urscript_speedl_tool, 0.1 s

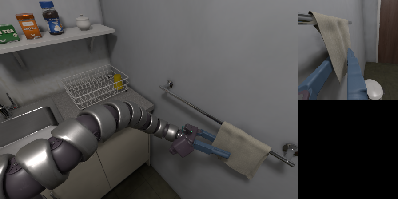R 324 559 346, 89 -1 -46, -46 0 -89, 28. Camera 1594, 0 61 79, 100 0 0

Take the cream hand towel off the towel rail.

speedl(in_tool([-0.001, 0.019, 0.101, 0.17, 0.00, 0.00]), a=5)
rq_move(195)
